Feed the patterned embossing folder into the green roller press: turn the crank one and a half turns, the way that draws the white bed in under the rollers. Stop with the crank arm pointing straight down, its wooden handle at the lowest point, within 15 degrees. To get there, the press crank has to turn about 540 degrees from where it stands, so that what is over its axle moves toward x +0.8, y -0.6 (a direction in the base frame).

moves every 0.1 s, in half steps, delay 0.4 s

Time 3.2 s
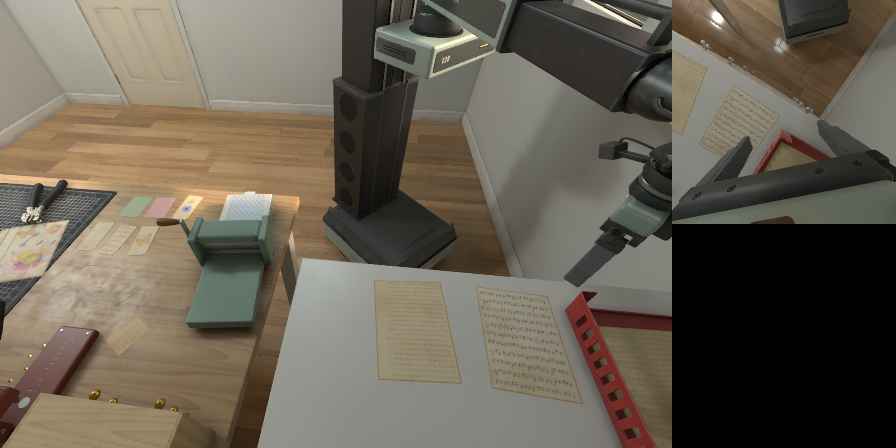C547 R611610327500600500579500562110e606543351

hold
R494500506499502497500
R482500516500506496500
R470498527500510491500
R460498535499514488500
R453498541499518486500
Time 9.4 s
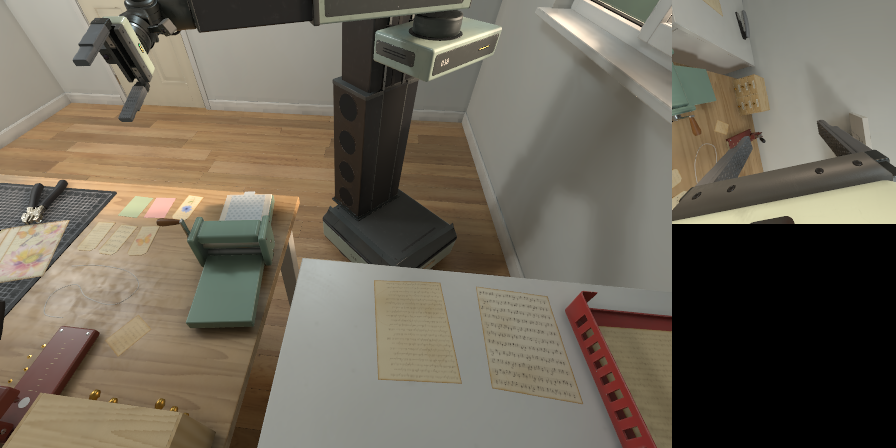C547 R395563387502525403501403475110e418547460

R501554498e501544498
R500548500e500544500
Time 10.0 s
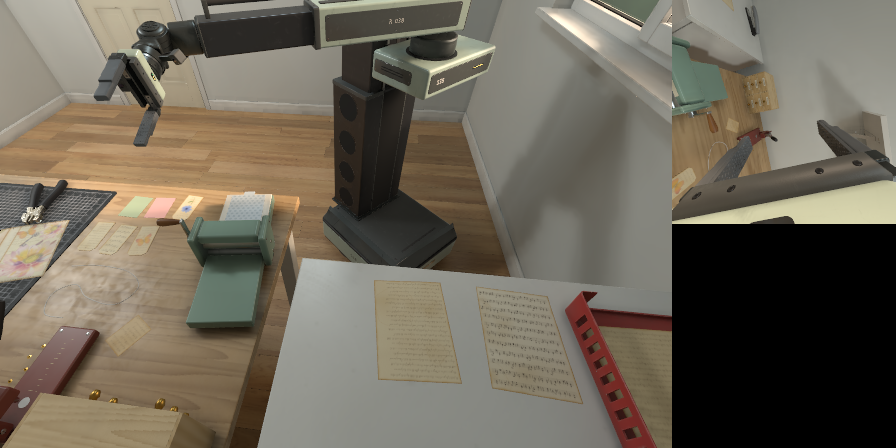C547 R396578386502526403501403474110e418562460

R500550500e500544500
R500548500e500544500
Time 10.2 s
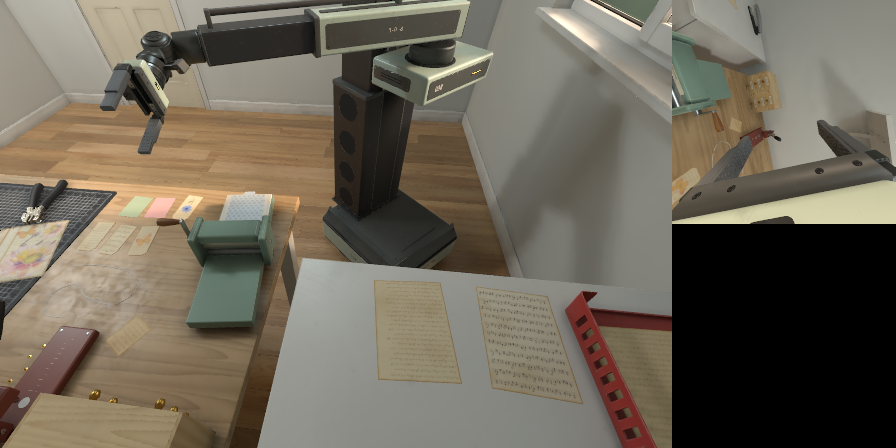C547 R395583386502526404501403474110e417567460

R500548500e500544500
R500548500e500544500
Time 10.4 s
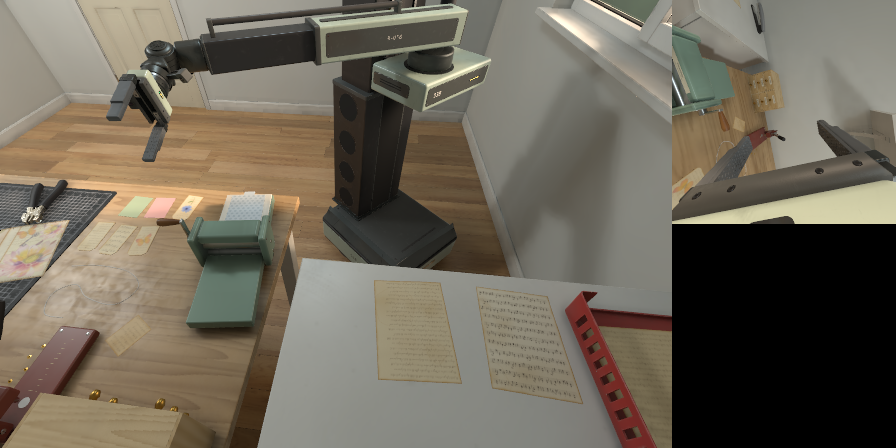C547 R395588386502526403501403474110e417572460

R500548500e500544500
R500550500e500544500
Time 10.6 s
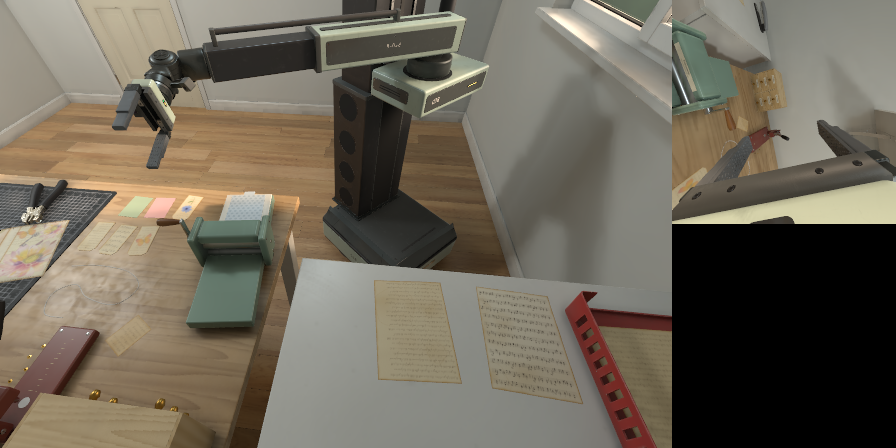C547 R395593386502526403501403474110e417577460

R500548500e500544500
R500548500e500544500
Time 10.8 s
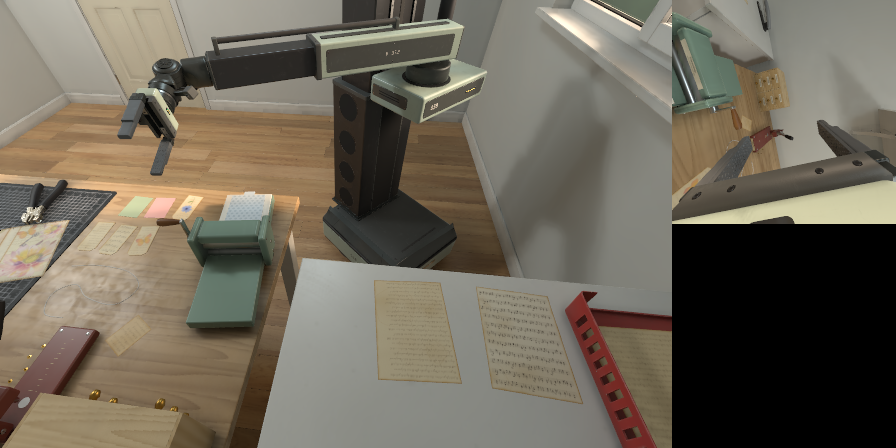C547 R395597386502526403501403474110e417580460

R500550500e501544498
R500548500e500544500
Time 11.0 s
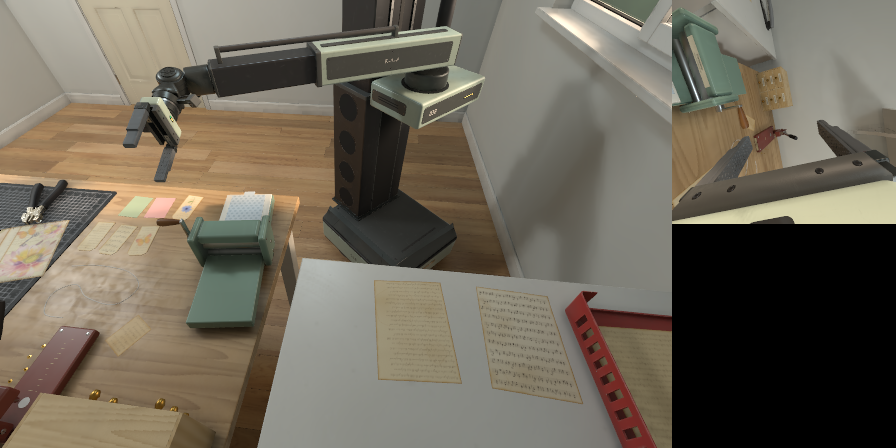C547 R395603386502526403501403474110e417587460

R501548498e501544498
R500550500e501544498
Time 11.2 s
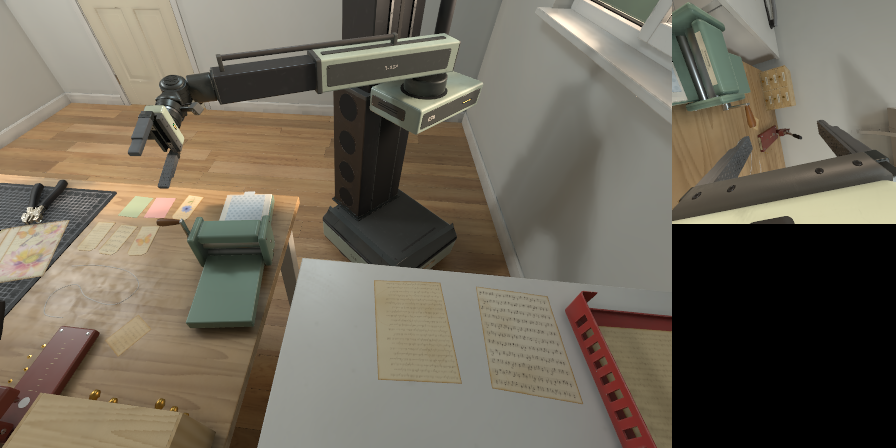C547 R395608386502526403501403474110e417592460

R500546500e500544500
R500540500e501544503
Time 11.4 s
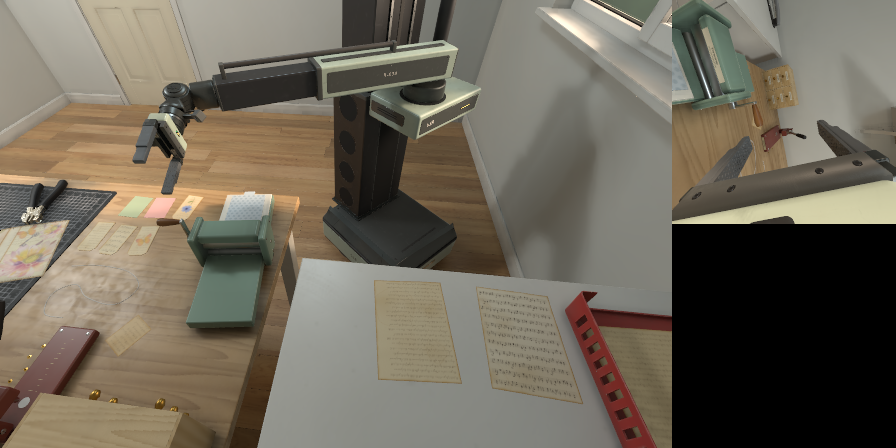C547 R395613386502526403501403474110e417597460

R500530500e501536503
R500518500e502522501
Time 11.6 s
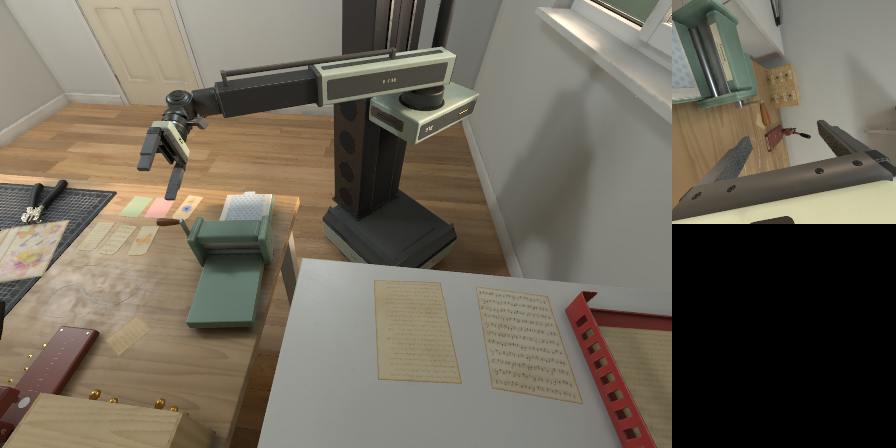C547 R395618386502526403501403474110e417602460

R500508500e502508501
hold
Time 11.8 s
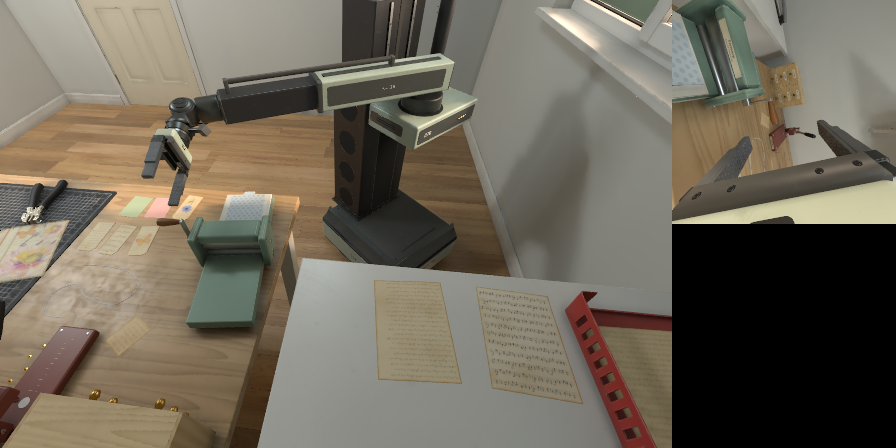C547 R395623386502525403501403475110e417607460

hold
R508500486500500500460
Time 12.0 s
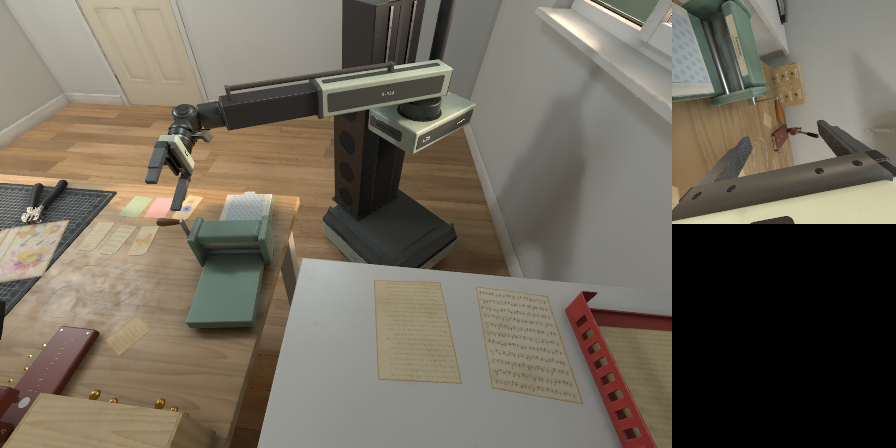C547 R395626386502524403501403476110e417610460

R513504473502500501460
R516506466503500499460
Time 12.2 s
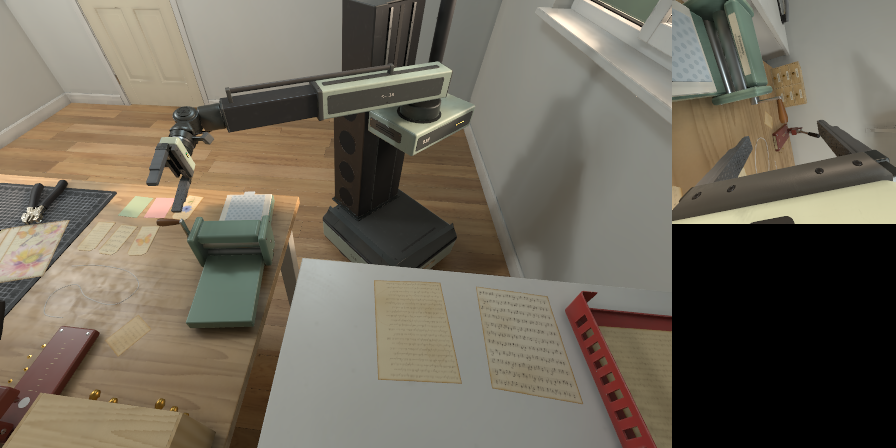C547 R395627386502524403501403476110e417610460

R515506467503502499500
R514506466503502499460
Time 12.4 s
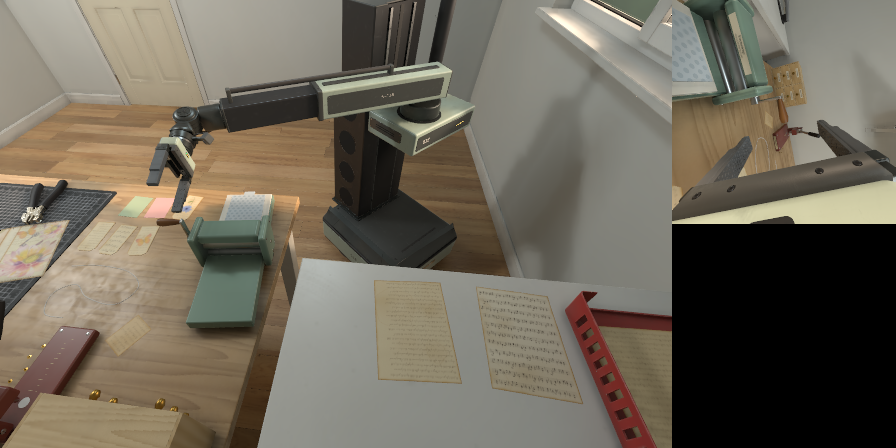C547 R395626386502524403501403476110e417610460

R514506466502500501460
R509508462504500502468
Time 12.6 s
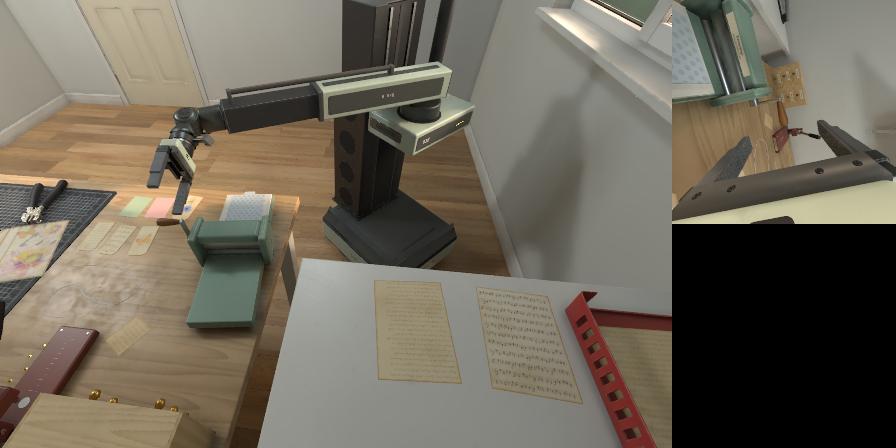C547 R397627383502525403501403475109e419610456

R503510461504500500500
R501510469504500500500
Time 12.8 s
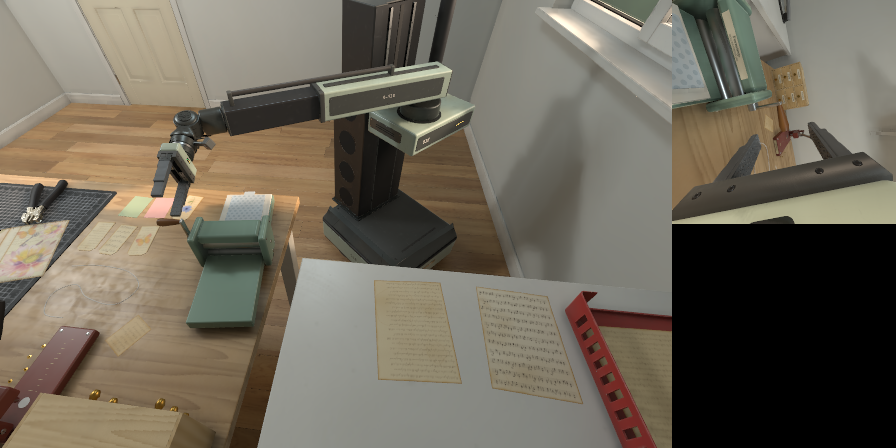C547 R398628380502526403500403474070e420610454

R501506478
hold
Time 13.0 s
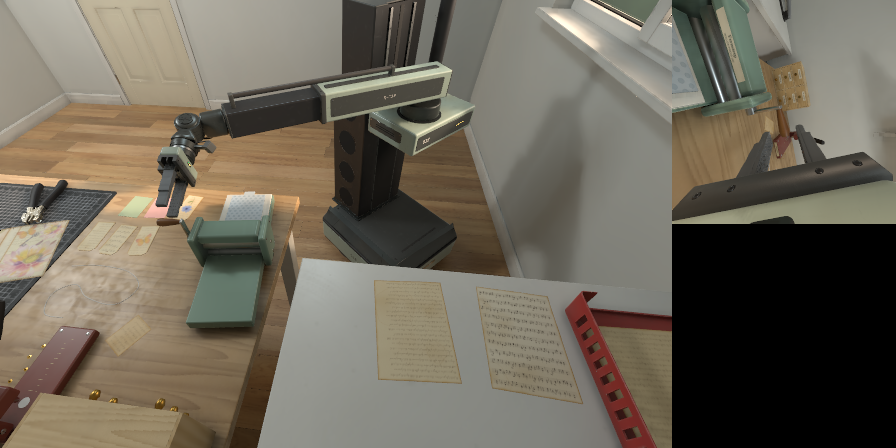C547 R400628375501527404501404473023e422610449

hold
hold
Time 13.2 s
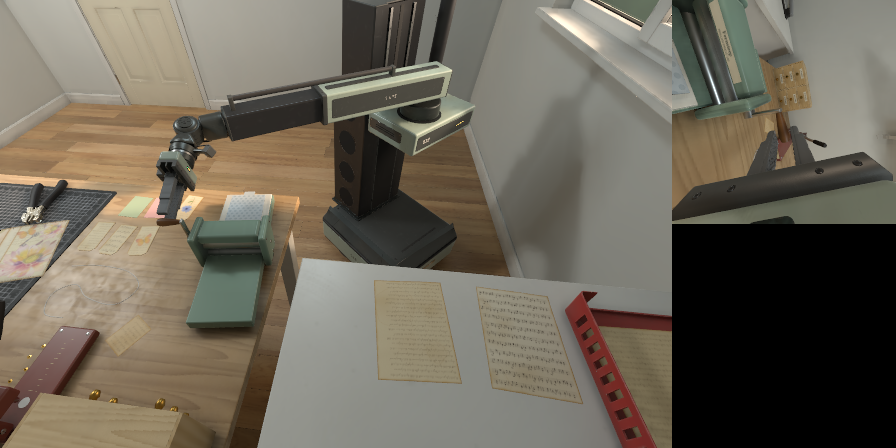C547 R400630371501529404500404471024e422610445

hold
R500502500500500500497
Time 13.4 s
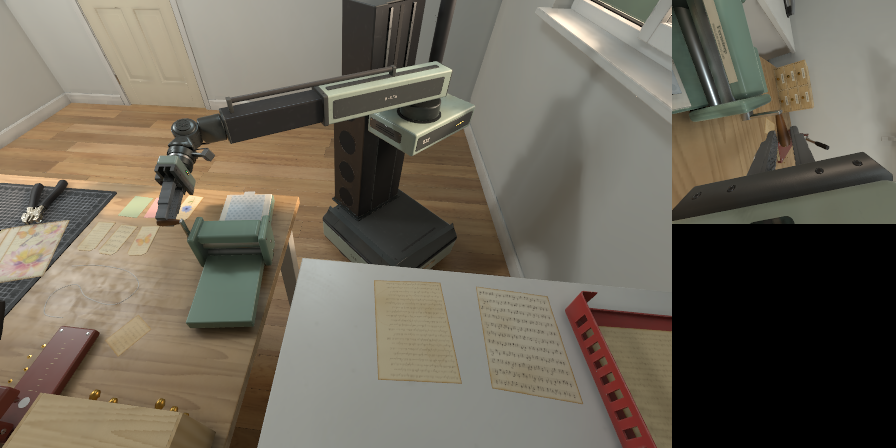C547 R400630369501530405501405470024e422610444

R500502500500500500496
hold
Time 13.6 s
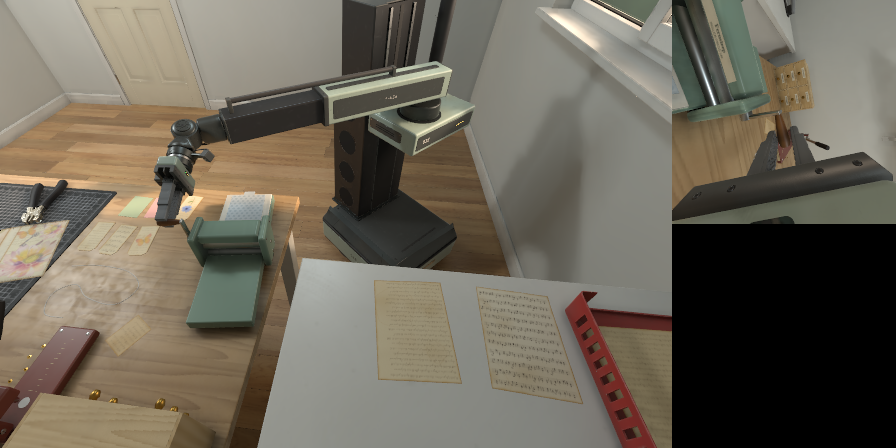C547 R400630369501530405501405470024e422610444

R498500499
R498500499500500500497
hold
R500500500500500500497
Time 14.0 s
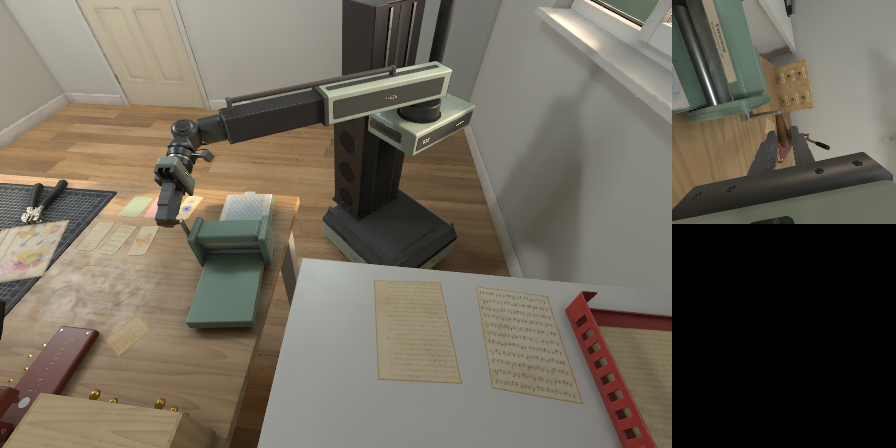C547 R400630369501530405501405470020e422610444

hold
R501500498500500500497
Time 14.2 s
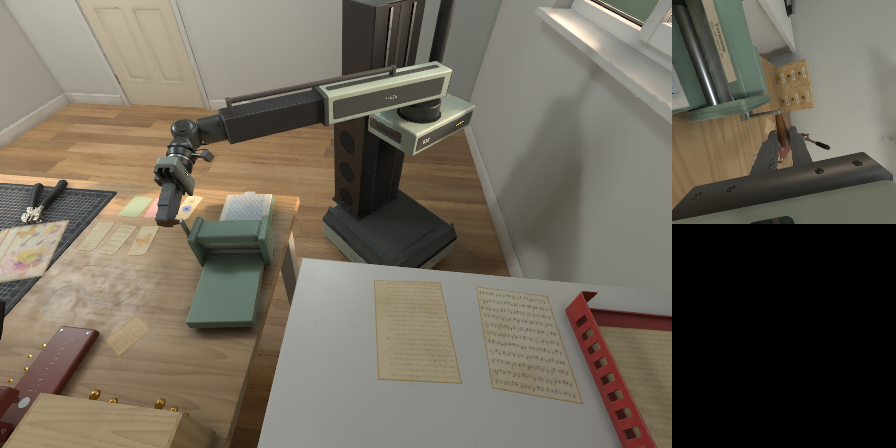C547 R400630369501530405501405470017e421610444

hold
R501500489
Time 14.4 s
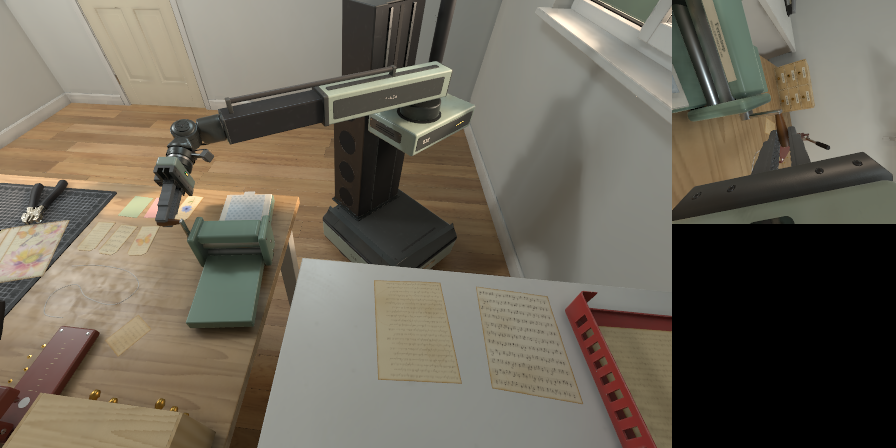C547 R400630369501530405501405470014e421610444

R502500476500500500496
R502506462503498499508
R501514455506498501500
R501524453511500501500
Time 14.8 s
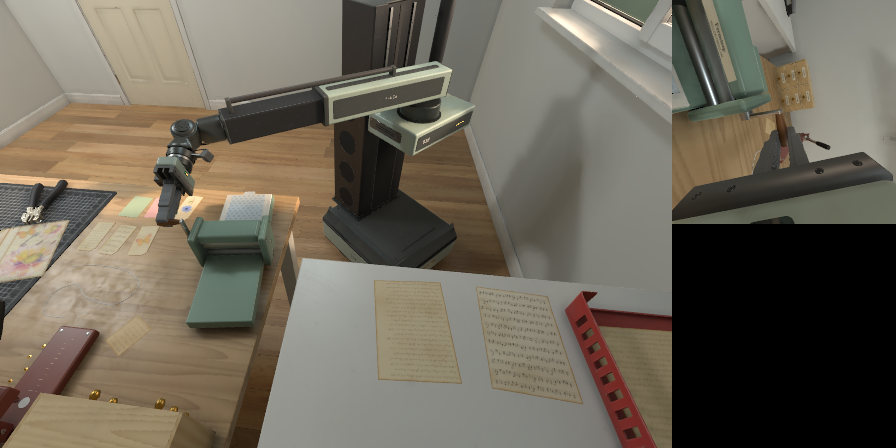C547 R400630369501530405500405470014e421610444

R500532457515500501500
R501542464518500501500
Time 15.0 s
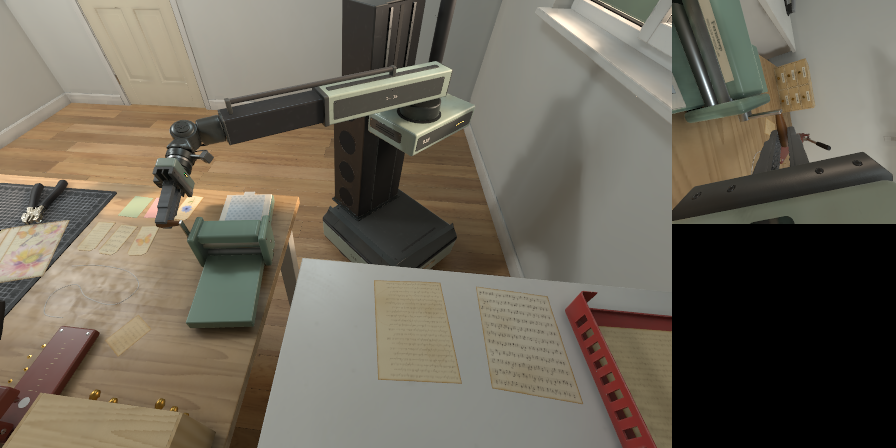C547 R400631366501531405500405469014e421610440

R500546475522500501500
R500552487524500502500
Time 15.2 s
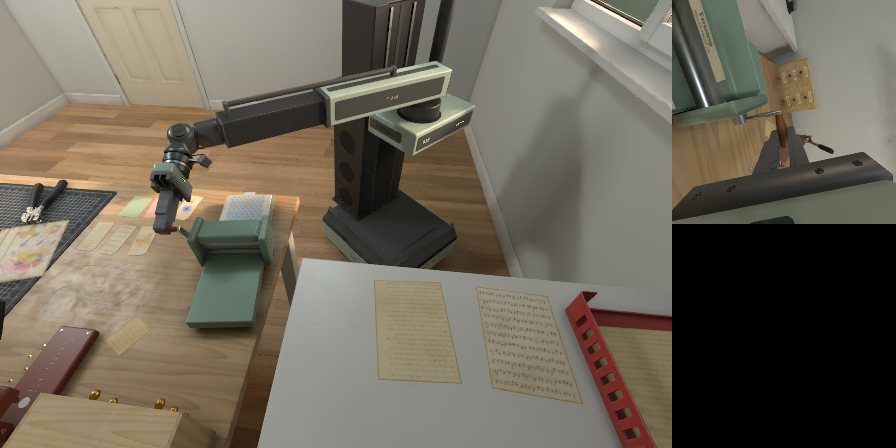C547 R400633361502534406500406466014e421610435

R499554497527500501500
R500554509527498501500
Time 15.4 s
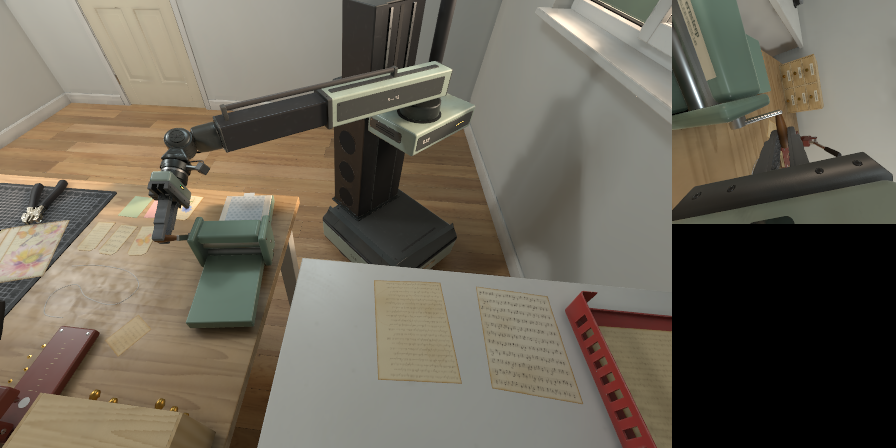C547 R400635358501538407500407462014e421610432

R498552520527498501500
R499550531527500501500
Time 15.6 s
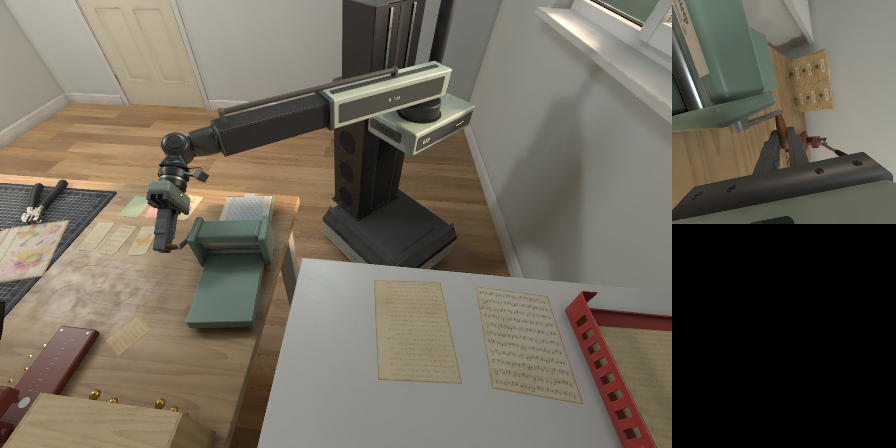C547 R400642354501547412501412453014e421610425

R499544540525500500500
R500534546521500500500
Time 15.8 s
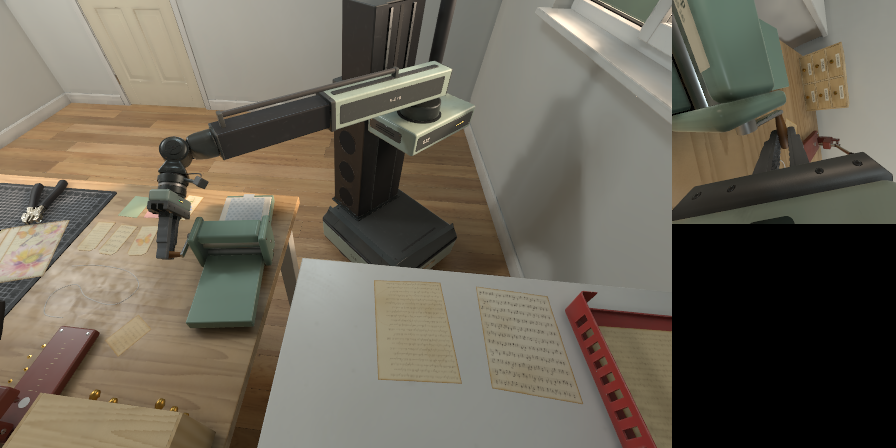C547 R400647354501556417501417444014e420610423

R498526549516500500500
R499516552511500501500
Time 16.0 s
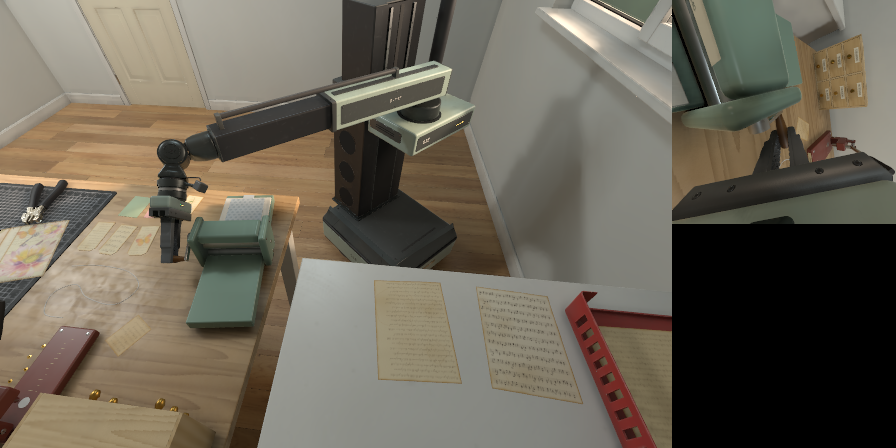C547 R400653357501564423501423436014e420610422

R499506552
R500496550497500501500
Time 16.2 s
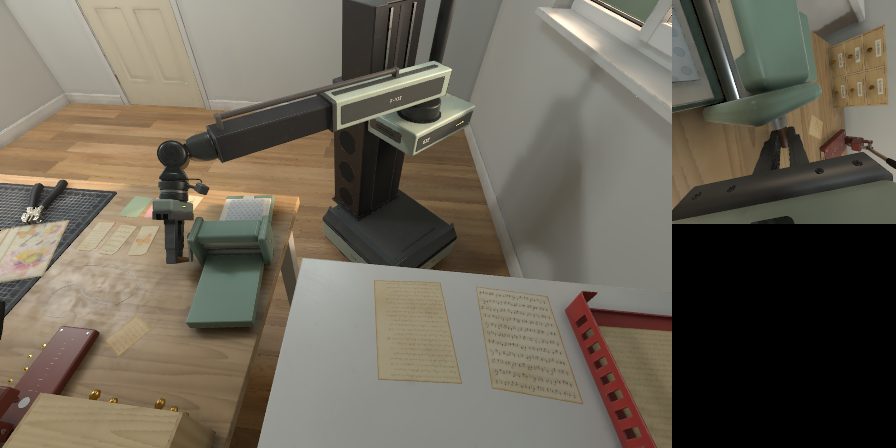C547 R400657361501570429501429430014e420610423

R499486547491500500500
R500476543485500499500
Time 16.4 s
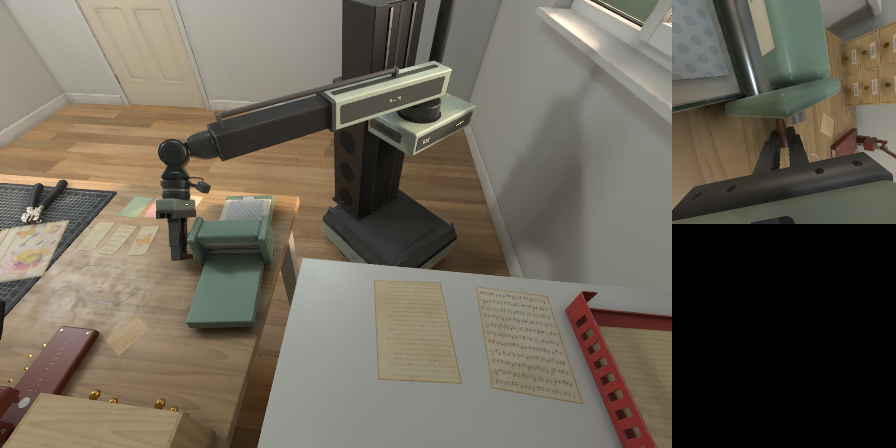C547 R400659367501574432501432426014e420610426

R499466536480498498500
R499458527476500498500
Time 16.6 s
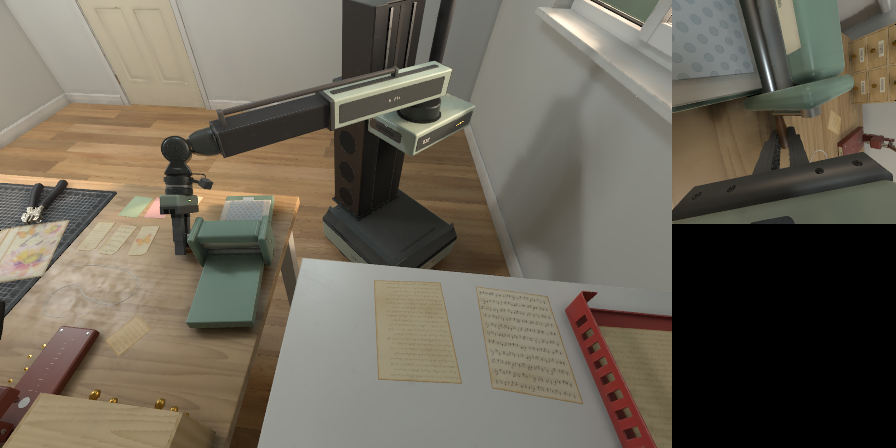C547 R400660371501574433501433426014e421610428

R500450521473500499500
R500444509470500500500
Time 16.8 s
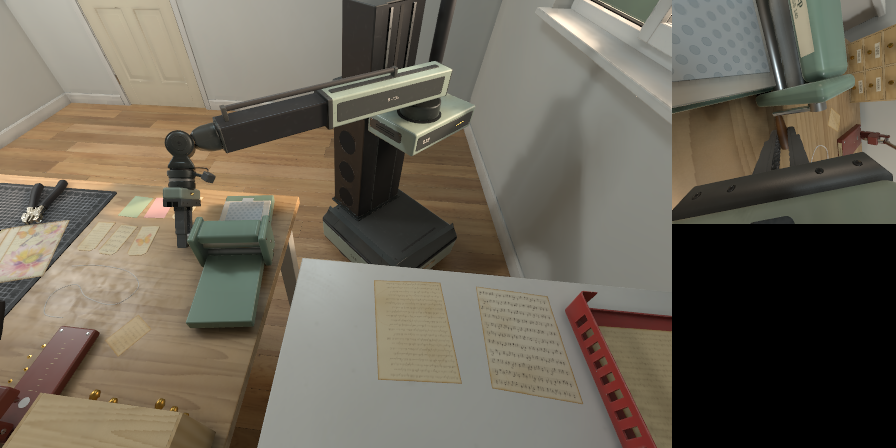C547 R400657377501571429501429429014e421610438

R501442498470500500500
R500440487470500500500
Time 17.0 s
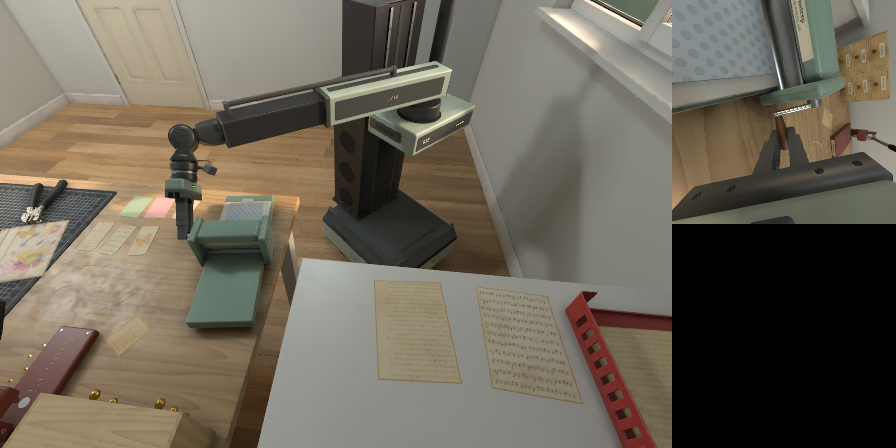C547 R400654380502565424501424435014e421610444

R501440478472500501500
R501446469475500500500
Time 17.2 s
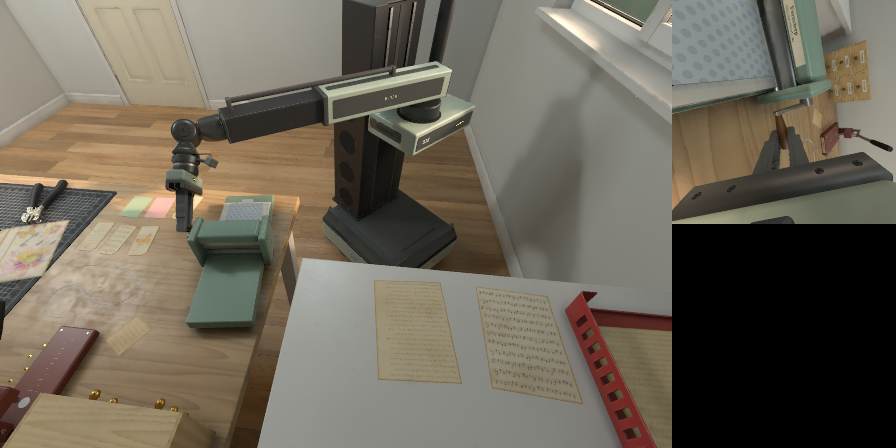C547 R400650382502559419501419441014e421610446

R502452462478500499500
R500462457482498499500
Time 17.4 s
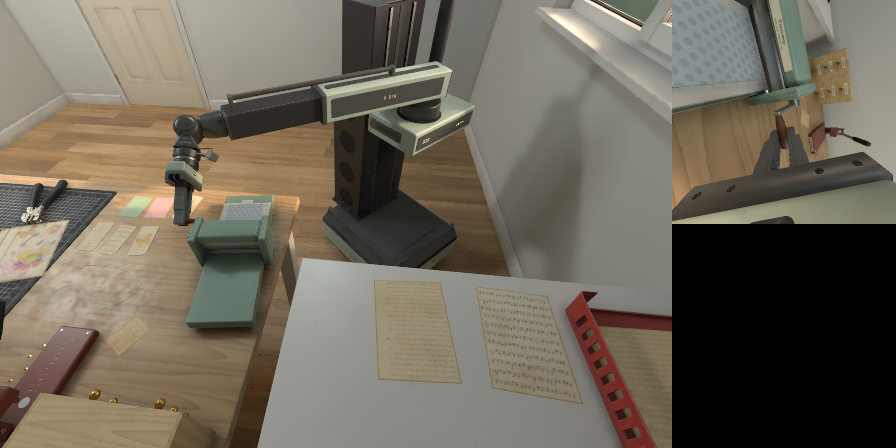C547 R400643382501548412501412452014e422610451

R501472455488498501500
R501484453493500501500
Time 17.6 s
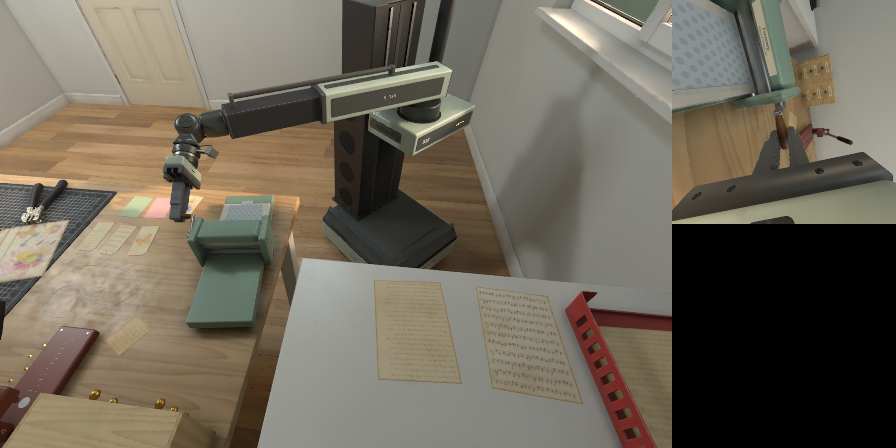C547 R400637379501540408500408460014e422610450

R502496451497500501500
R502508451504500502500
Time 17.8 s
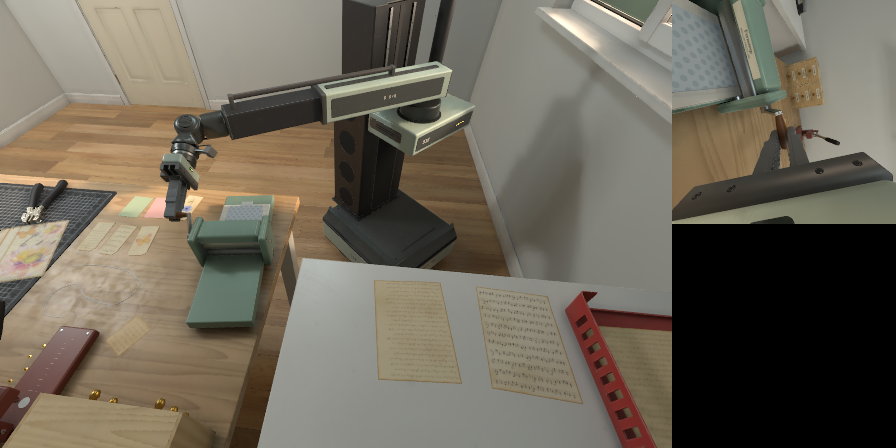C547 R400633375501534406500406466014e421610448

R501518453508500502500
R502528458513500500500
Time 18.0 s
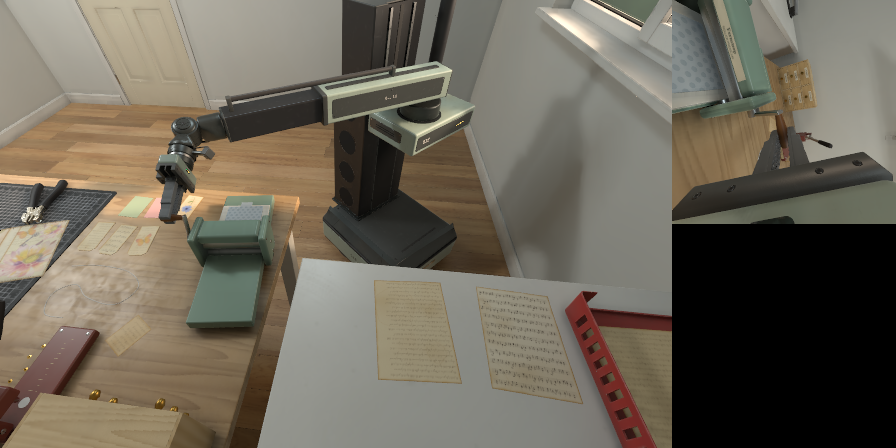C547 R400631370502531405500405469014e421610444

R500538462518500501500
R501550469522500501500
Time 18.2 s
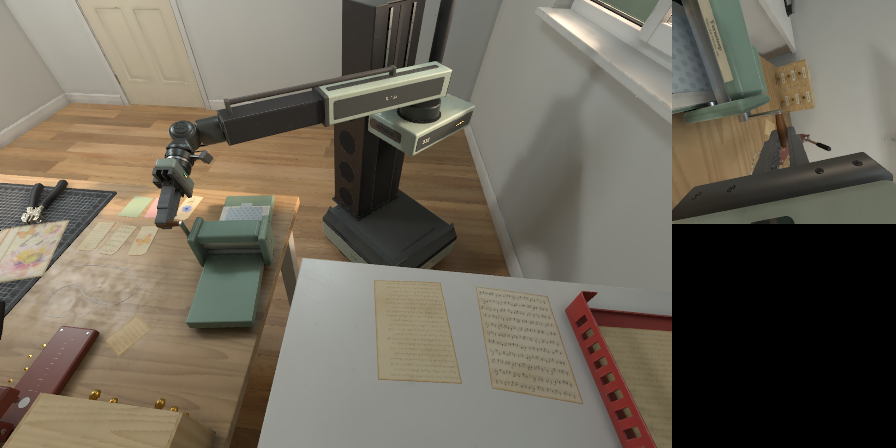C547 R400631365502531405500405469014e421610439

R500556479527500501500
R500562491530498500500
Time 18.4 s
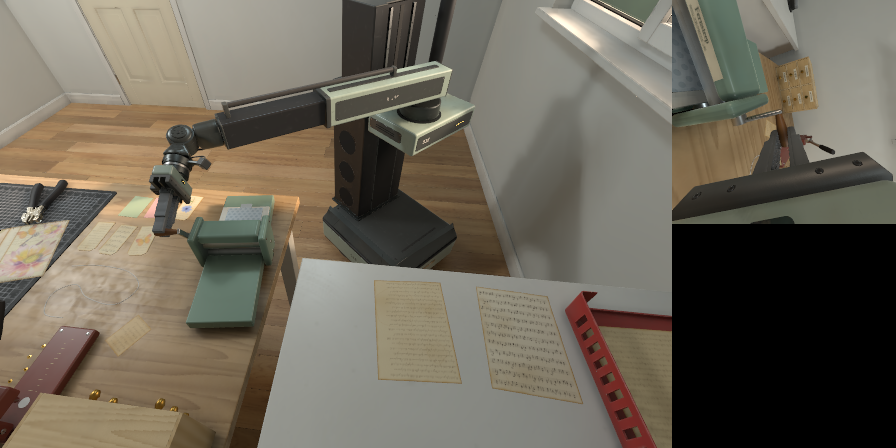C547 R400633360501535406500406465014e421610434

R500562504531498501500
R500560516531500501500
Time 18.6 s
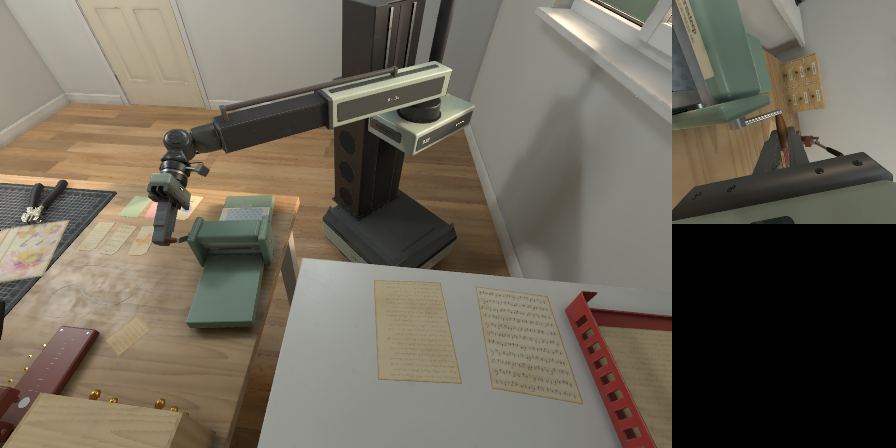C547 R400638356501541409500409459014e421610428

R499554527530500500500
R500548538527500501500
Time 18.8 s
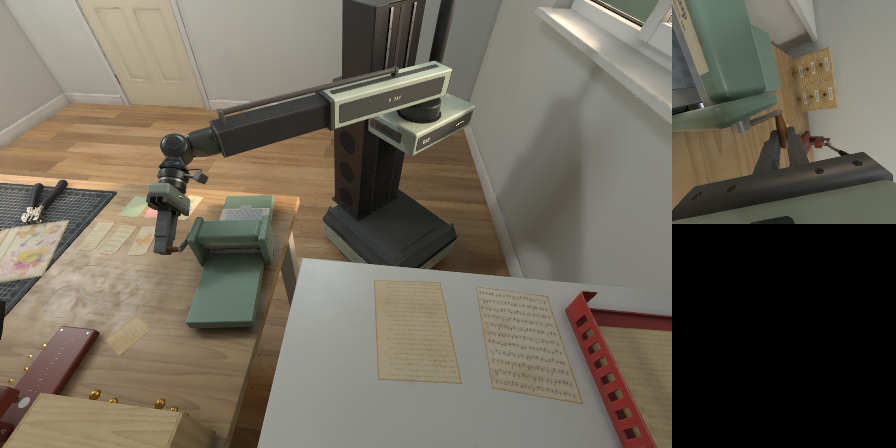C547 R400643354501550413501413450014e420610424

R499540547524500502500
R499528552518500501500
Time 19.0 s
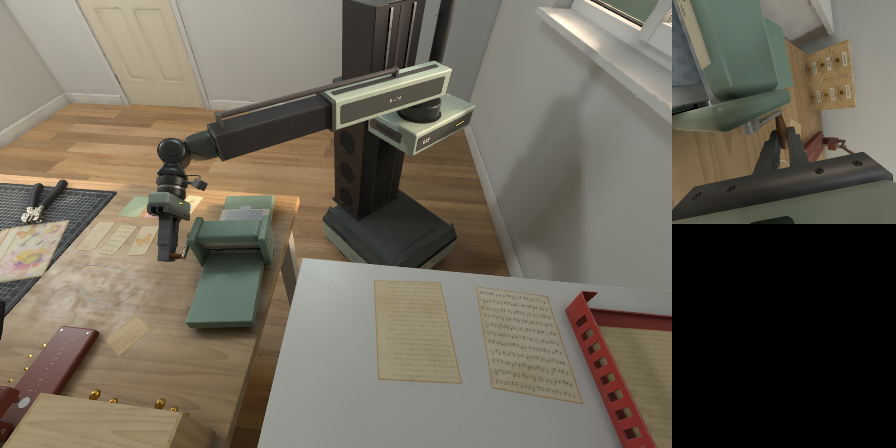C547 R400650355501559419501419441014e420610421

R498518549512500499500
R500510543
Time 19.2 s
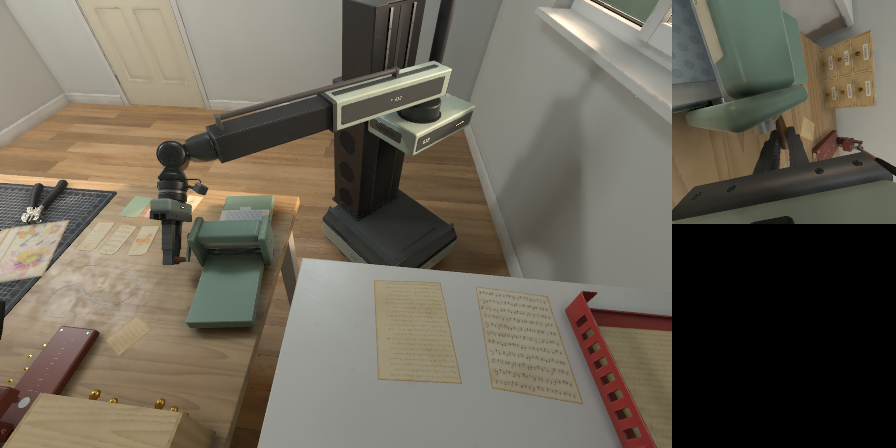C547 R400654356501565424501424435014e420610421

R499504536
R498502524
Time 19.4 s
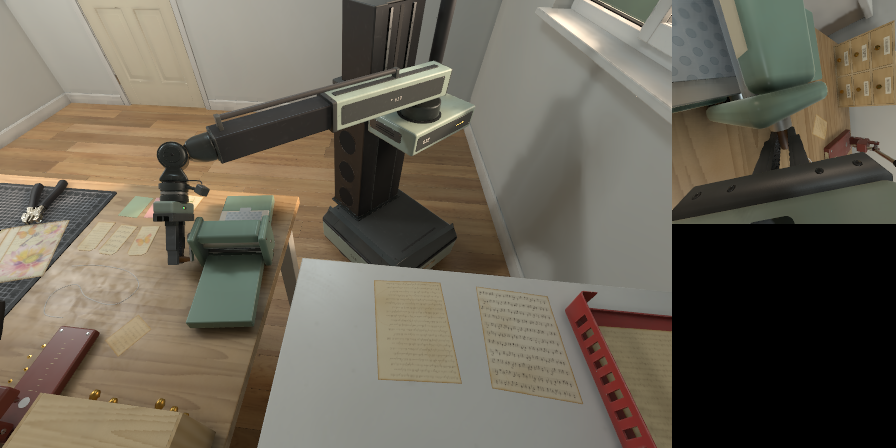C547 R400658360501571429501429429014e421610421

hold
hold
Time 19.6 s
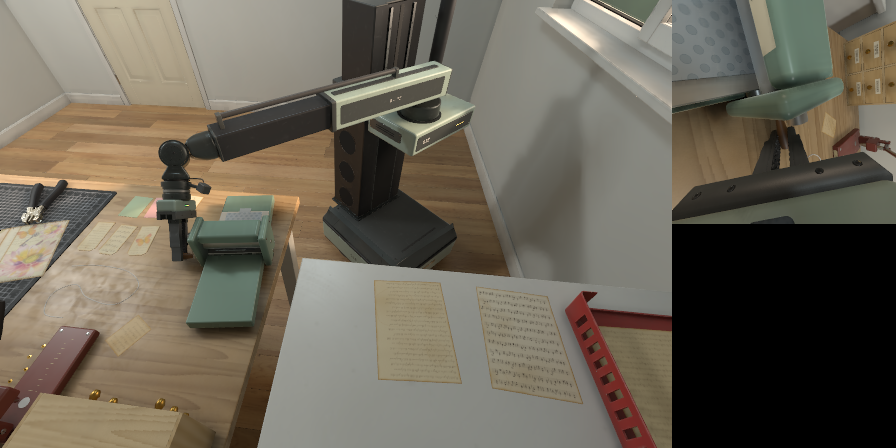C547 R400659365501573432501432427014e421610424

hold
R498500504500500500510
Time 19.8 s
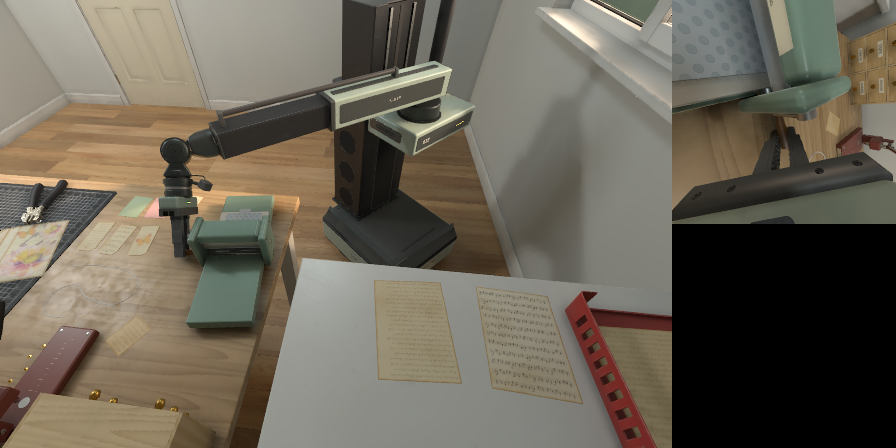C547 R400660368501574433501433426014e421610426

R498498499500500500508
R499498497498500499500
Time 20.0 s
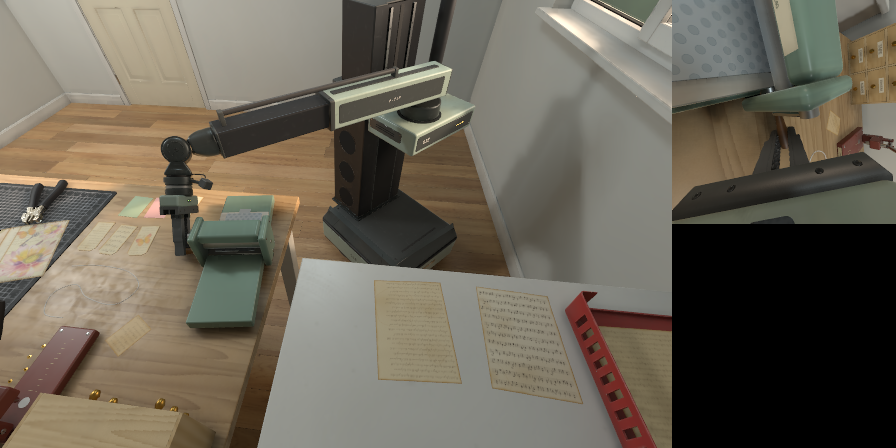C547 R400660369501574433501433426014e421610427

R499496497
R499494497497500501500
R499496502497500501500
R499492506496500500500
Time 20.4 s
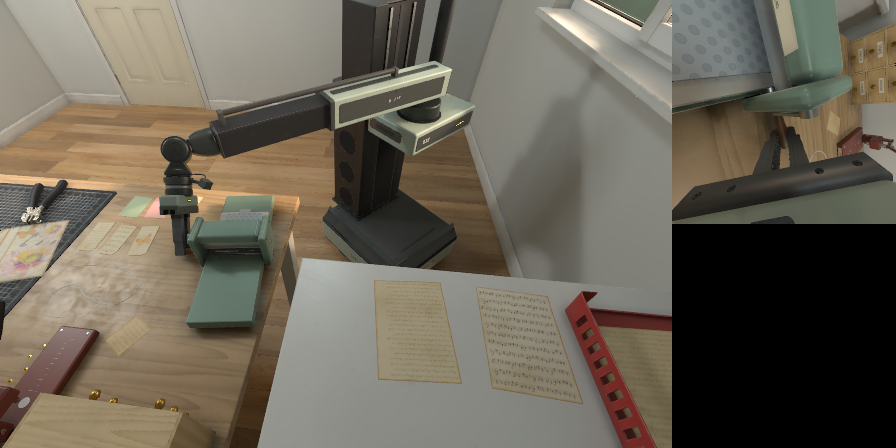C547 R400660369501574433501433426014e420610427

R499486511491500500500
R498480520488500501500
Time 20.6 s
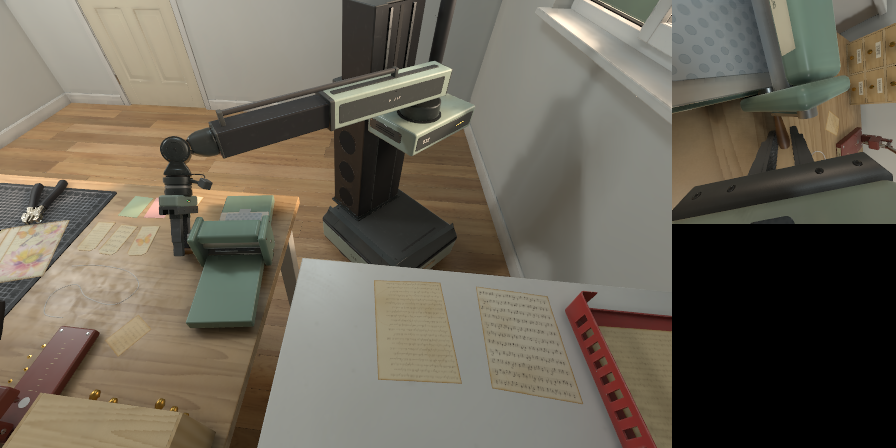C547 R400659368501573432501432427022e420610427

R500476525487500500500
R500470530482500499500
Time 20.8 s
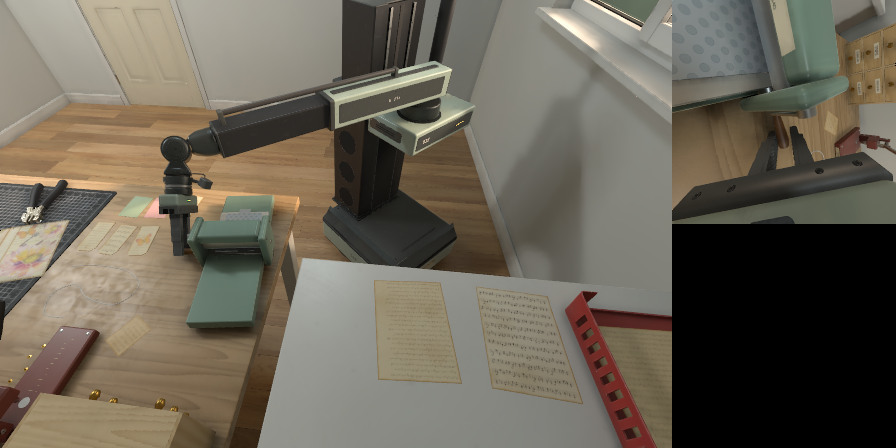C547 R400658369501572431501431428022e420610428

R500466530482500499500
R501476519487500500500
